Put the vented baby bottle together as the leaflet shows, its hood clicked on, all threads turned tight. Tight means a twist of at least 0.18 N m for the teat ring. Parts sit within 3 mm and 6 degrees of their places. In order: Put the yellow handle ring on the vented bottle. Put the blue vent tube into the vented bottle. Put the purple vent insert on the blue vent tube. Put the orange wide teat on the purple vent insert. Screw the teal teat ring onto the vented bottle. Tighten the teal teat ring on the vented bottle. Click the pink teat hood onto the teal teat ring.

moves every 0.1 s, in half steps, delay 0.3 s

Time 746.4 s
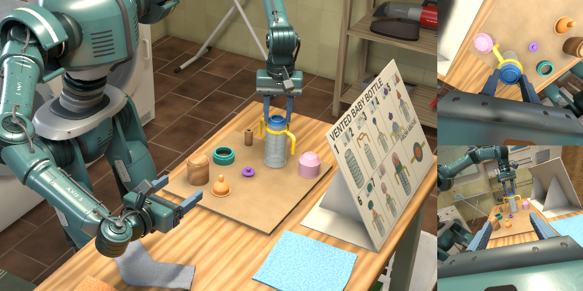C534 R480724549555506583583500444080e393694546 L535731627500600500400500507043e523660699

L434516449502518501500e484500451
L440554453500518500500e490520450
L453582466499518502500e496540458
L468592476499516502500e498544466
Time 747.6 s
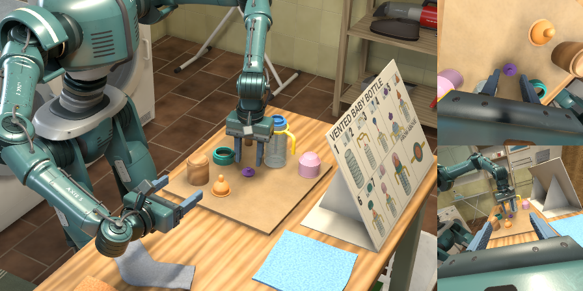C534 R480724549555506583583500444080e393694546 L518756614500600500405500532043e520672683

L500502500500500500485
L500512500
L498522499
L498526499
L500522497e496506492
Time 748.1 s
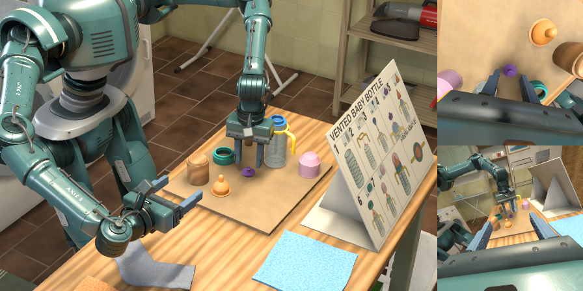C534 R480724549556506583583500444080e393694546 L518756614500600500405500532038e520673683

L500514500
hold
hold
hold
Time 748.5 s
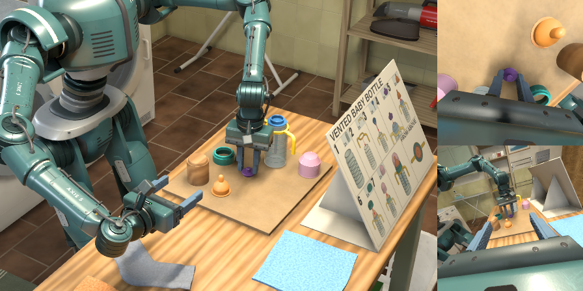C534 R480724549555506583583500444080e393694546 L517761613500600500405500532028e519675682

L501500498500500500472
hold
hold
hold
hold
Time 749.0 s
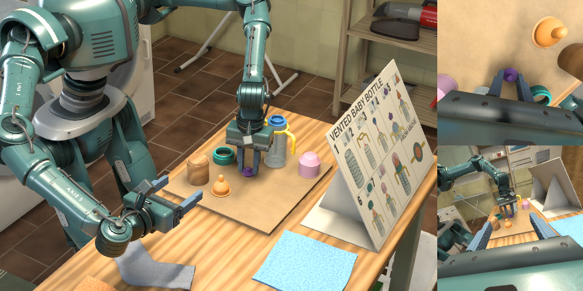C534 R480724549555506583583500444080e393694546 L518761613500600500405500532023e519675682

hold
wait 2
L500474500
L502446501500498500500
L505418504500492500500
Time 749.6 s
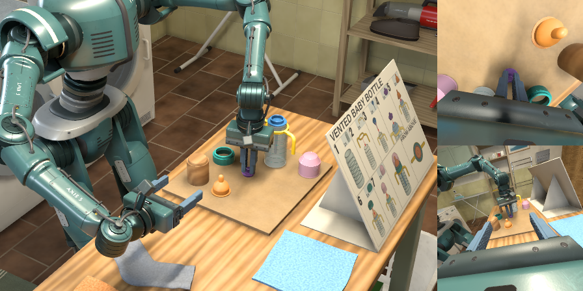C534 R480724549555506583583500444080e393694546 L518761613500600500405500532011e519675681

L506406505500488500500e501448518
L516400509500486500500e499440524
L521402515500484500500
L534406525500484500500
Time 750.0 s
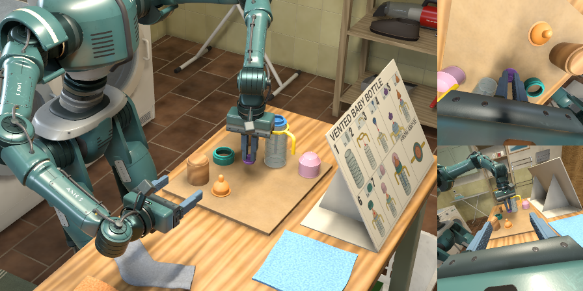C534 R480724549555506583583500444080e393694546 L518749614500600500404500529011e520670684

L544416535502484501500
L558436543502484501500
L564458548500484500500e507480545
L550494540500488500500
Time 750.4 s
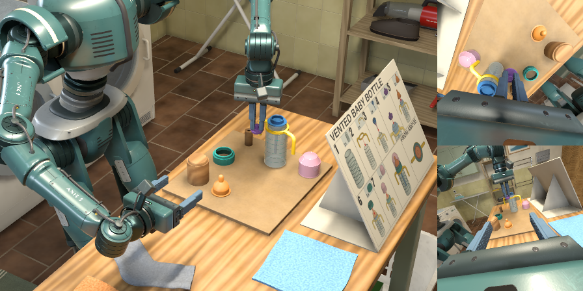C534 R480724549555505583583500444080e393694546 L523729618500600499402500518011e520659690

L531520525501492498500
L514522511
L505510504500498500500
hold
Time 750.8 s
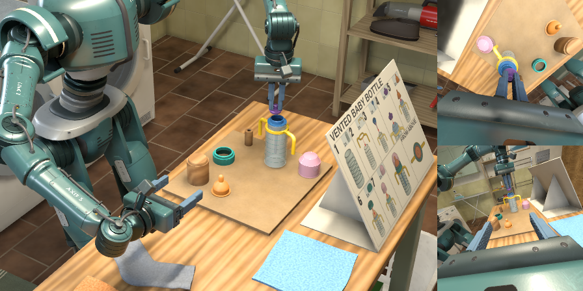C534 R480724549555506583583500444080e393694546 L534723626499600499400499509011e522655699

hold
L498508499
L498518499
L498522499
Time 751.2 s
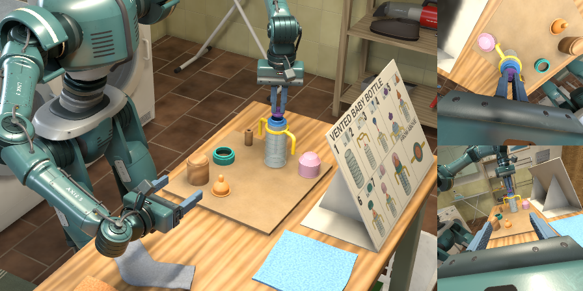C534 R480724549555506583583500444080e393694546 L535725627500600500400500507011e522657700

L500520500
L500512500
hold
hold
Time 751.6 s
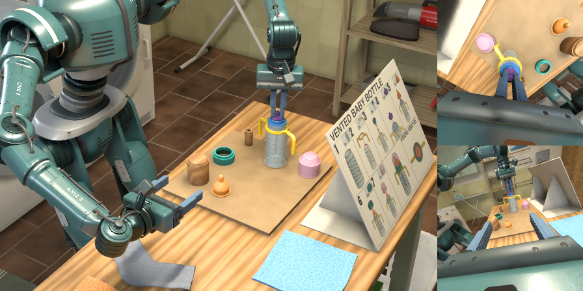C534 R480724549555506583583500444080e393694546 L535728627500600500400500507011e523658700

L500502500500500500518
hold
hold
L500500500
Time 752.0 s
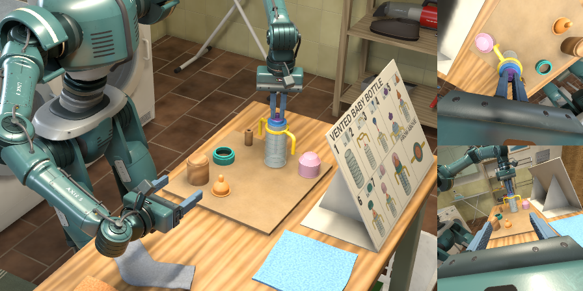C534 R480724549555506583583500444080e393694546 L535729627500600500400500507011e523659700

hold
hold
L496478495500498500500
L488458489500496500500
L465462467500492500500e486476472
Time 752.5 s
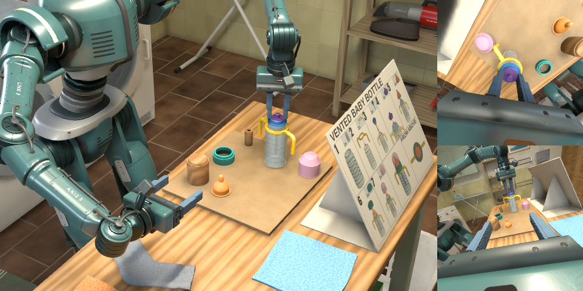C534 R480724549555506583583500444080e393694546 L535729627500600500400500507029e523659700

L442482447500490500500e480482450
L430506436500488500500e478494439
L427522434500488500500e477506433
L429534435500486500500e475514432
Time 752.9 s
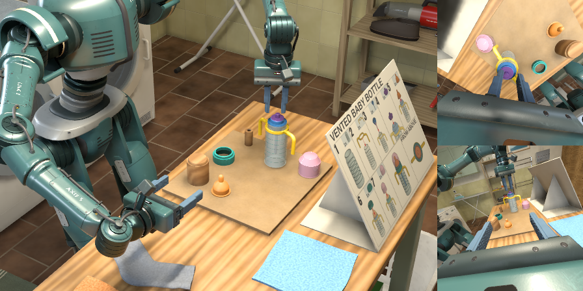C534 R480724549555506583583500444080e393694546 L532723624500600499400500504029e522656698

L432542437500486500500e473518433
L436550442500488500500e471524434
L437556444500488500500e470532436
L446564452500488500500e473540443
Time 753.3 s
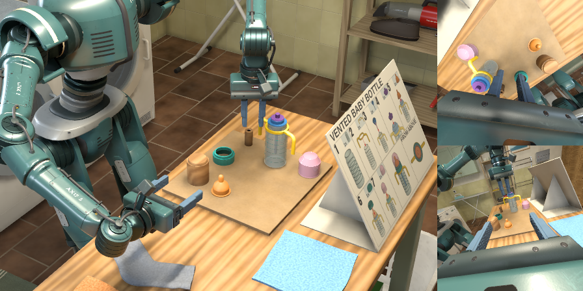C534 R480724549555506583583500444080e393694546 L517727611500600500400500495029e517656684

L455568460499488502500e474540451
L470562473499490502500
L485548487
L495528496498498499500
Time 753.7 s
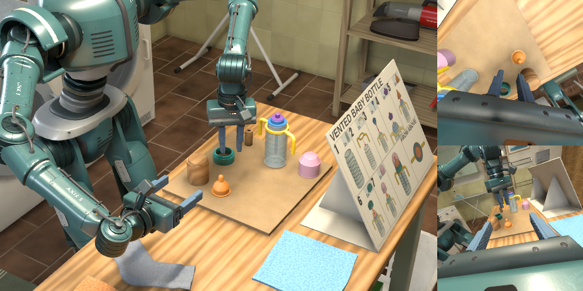C534 R480724549555506583583500444080e393694546 L505738599500600501401500486029e510663671

hold
hold
hold
L500514500
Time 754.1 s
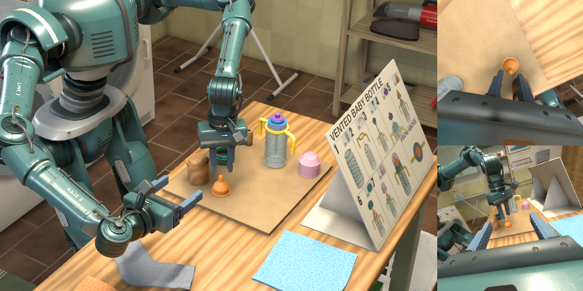C534 R480724549555506583583500444080e393694546 L501749595500600500402500481029e508669666

L500528500
L497534500502498501500
L497528500
L500516500500500500500
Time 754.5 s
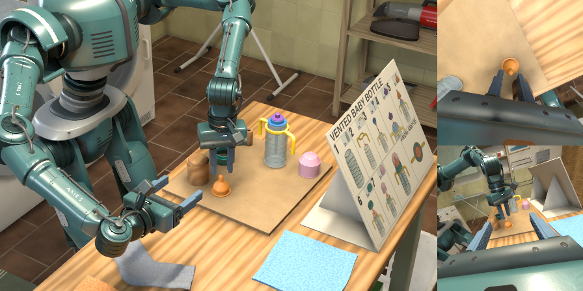C534 R480724549555506583583500444080e393694546 L501750595500600499402500481029e508669666

L500508500
hold
hold
L500500500500500500471
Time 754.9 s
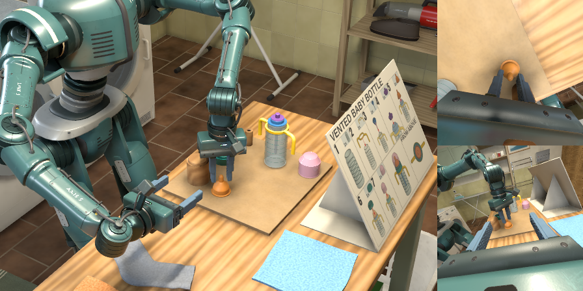C534 R480724549555506583583500444080e393694546 L500755595500600500402500481029e508673665

hold
hold
hold
hold
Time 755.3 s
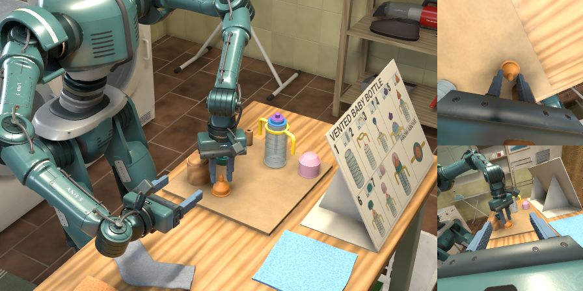C534 R480724549555506583583500444080e393694546 L500756595500600500402500481025e508673665

hold
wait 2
L506474505500498500500
L513446512500494500500e510460520
L529422524500490500500e518446533
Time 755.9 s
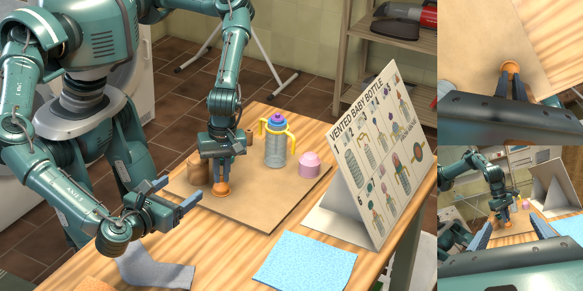C534 R480724549555506583583500444080e393694546 L500756595500600500402500481012e508673665

L540414537500490500500e523440547
L551414545500488500500
L555418550500488500500
L559422551502488501500
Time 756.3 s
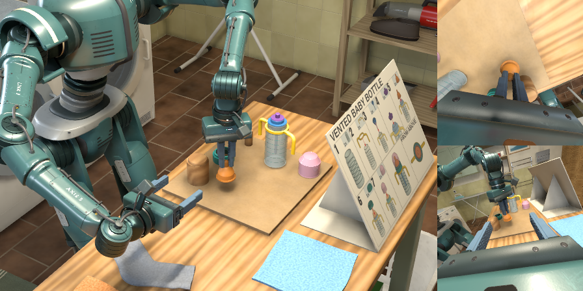C534 R480724549555505583583500444080e393694546 L504744599500600500403500476012e510666669

L560426554503488500500
L563430556503488500500e513462560
L566434559500488500500e512466558
L571444562500488500500e512476561
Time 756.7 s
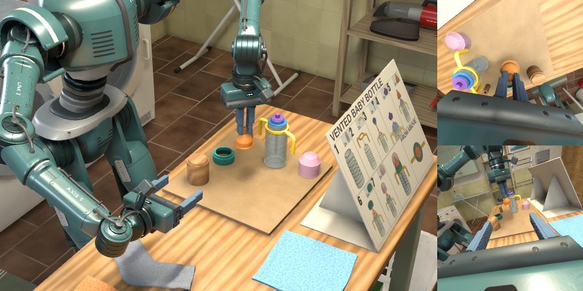C534 R480724549555505583583500444080e393694546 L516727609499600500405499468012e515656681

L568462563501488498500e513488557
L550494547501490498500e511500538
L531520528500494500500e511510523
L512522511
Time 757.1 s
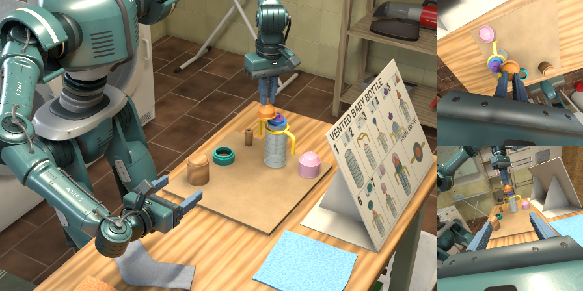C534 R480724549555506583583500444080e393694546 L530714622500600499408499460012e518650694

L505510504
hold
hold
L498508499
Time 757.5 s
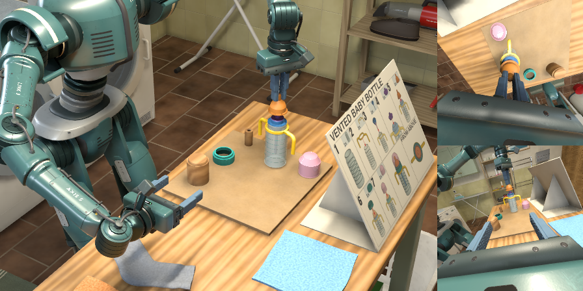C534 R480724549556506583583500444080e393694546 L535716627500600500410499456012e520651700

L500516497
L501520498
L500518500
L500518500
L500518500
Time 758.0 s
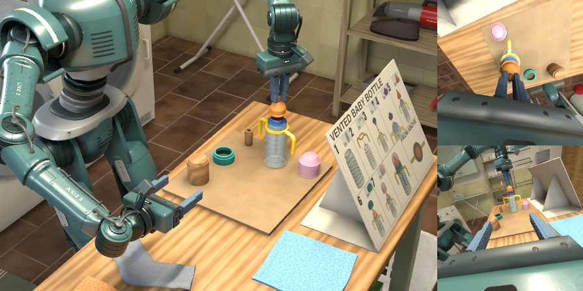C534 R480724549555506583583500444080e393694546 L535718627500600500410500456012e520651700

L500518500
L500516500
L500510500
hold
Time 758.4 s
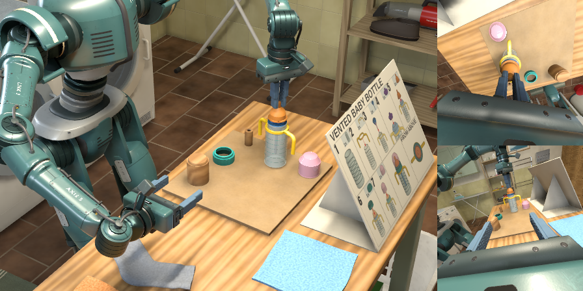C534 R480724549555506583583500444080e393694546 L535722627500600500410500456012e521653700

hold
L500502500500500500517
hold
hold
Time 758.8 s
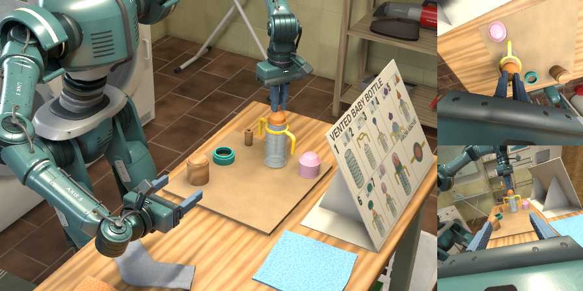C534 R480724549555506583583500444080e393694546 L535724627500600500410500456012e521654700

hold
hold
hold
R517494517496498505500 L497474500500496500540
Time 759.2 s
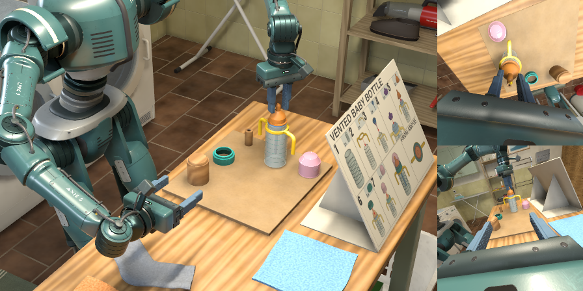C534 R480724549555506583583500444080e393694546 L535724627500600500410500456029e521654700

R537490537492496511500 L492454501500490500540
R556486556488494516500 L460460503500484500540e488464506
R565488568487494515500 L430488508502478501532e487466508
R571492575487494510500 L412518507502476501500e489476504
R570500577490496507500 L414544509500476500500
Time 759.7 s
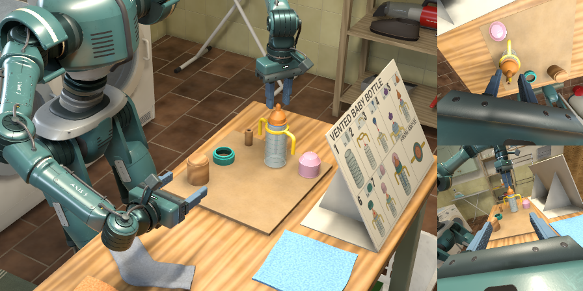C534 R483723552554510584584502446080e394693545 L535719627500600499411500453040e521652700

R572504578492496501500 L420564508500474500500
R569512578495496496500e554504515 L428574507500474500500
R567520581500498490500e554514518 L436582505502474501500
R564528582502500487500 L448588506500476503500
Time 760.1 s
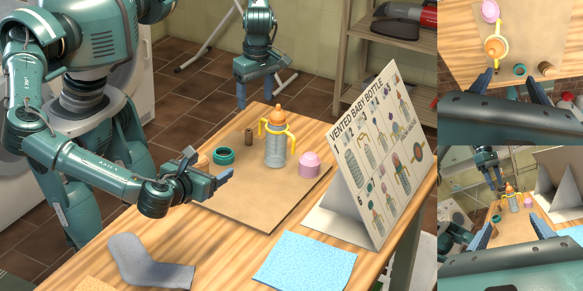C534 R497721567549521584586504449080e402689546 L519722629500600500420500440072e519647701

R559534581503500485500 L459590505499476502500e502526464
R555540580505502484500 L470588503500476500500
R547548577507504483500 L483572503500482500500e506540475
R543556576510504487500 L492554501499488502500e512546491
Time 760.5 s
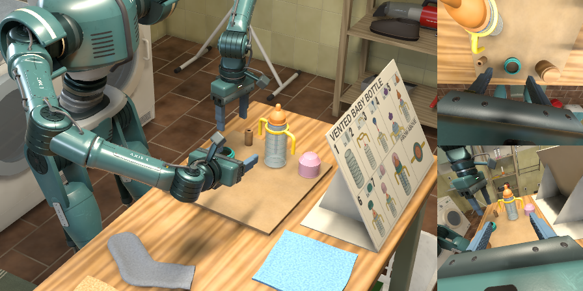C534 R511725584549520585587499451080e413692550 L506738630500600501433500426072e519651696

R536560576512506494500 L498528499499492502500e510532500
R528560570512508501500 L500510500
R517554555511508506500 L500500500
R507542538506506509500
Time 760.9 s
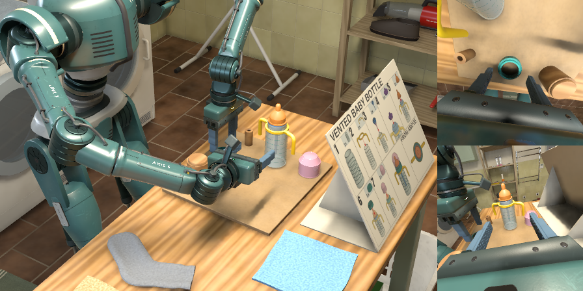C534 R522734601551510585586492449080e423703557 L502754630500600500443500418072e520658690

R503522520502504507500
hold
hold
hold
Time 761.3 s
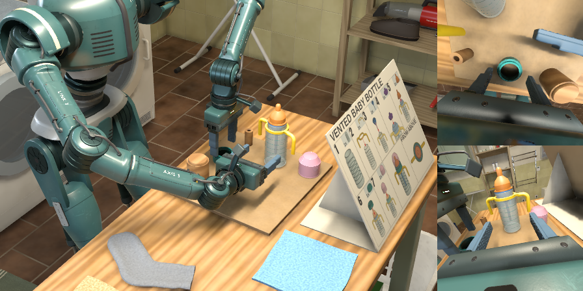C534 R526745612555505583583499445080e426713563 L502755630499600500445500417072e521660691

R510500517502500501492 L500518500
R520500537 L502534501
R529500551 L502540501e506534495
R531500553 L503532500e509538502
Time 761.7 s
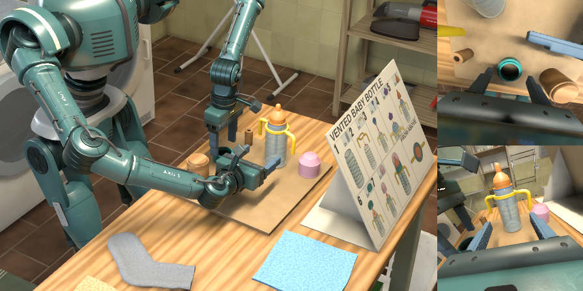C534 R526746613556506583583500444080e426713564 L502755630499600500444500417072e521660691

R531500553 L503520500e508528506
R533502549
R530502544
R524502535
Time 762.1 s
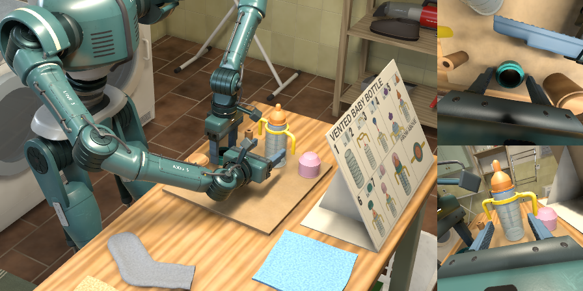C534 R531746622556505583583501444072e431714568 L502762630499600500444500417072e522666690

R513502520
hold
hold
hold
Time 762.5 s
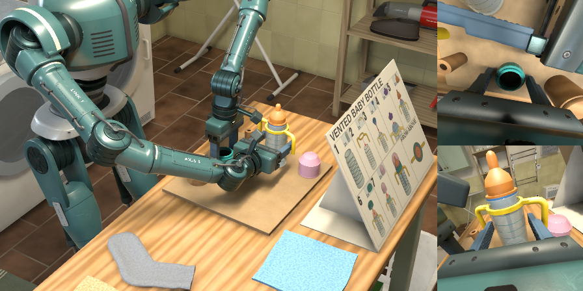C534 R537746632556505583583501444072e437716575 L502763630500600500444500417072e522667690

R500500500500500500460 L500500500500500500460
R500500500500500500460 L500500500500500500460
R500500500500500500460 L500500500500500500460
R500500500500500500460 L500500500500500500460
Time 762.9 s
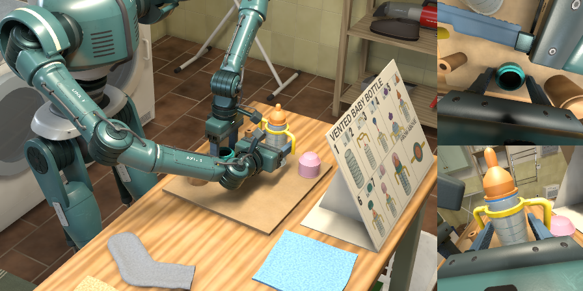C534 R538746633556505583583501444072e438716576 L502763630500600500444500417071e522667690

R500500500500500500490 L500500500500500500490
R500500500500500500490 L500500500500500500490
R500500500500500500490 L500500500500500500490
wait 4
L500474500500492500500
L503444500500484500500
L508414499498476499500
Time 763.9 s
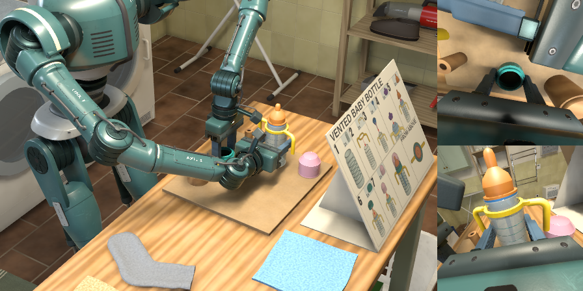C534 R538746633556505583583501444056e438716576 L502763630500600500444500417056e522667690

L513402500501470498500e493442527
L520394497501464498500e490440527
L530396497502464501500e490448530
L541400495500464500500e490456530
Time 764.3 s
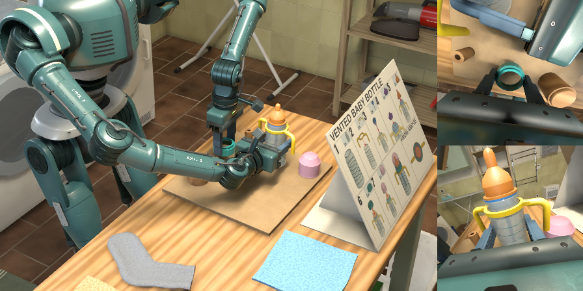C534 R538746632556505583583501444056e438716576 L503753630500600499453499412056e522662693

L551406495500464500500e489462524
L562412494500464500500
L575424493502464501500
L589446491501464498500
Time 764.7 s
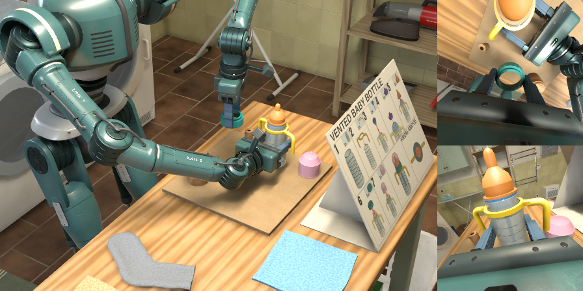C534 R538746633556505583583501444056e438716576 L508731630500600500477500403056e520651699

L594468490501466498500
L578502493501472498500
L554530495500478500500e505518486
L527548497e506518489
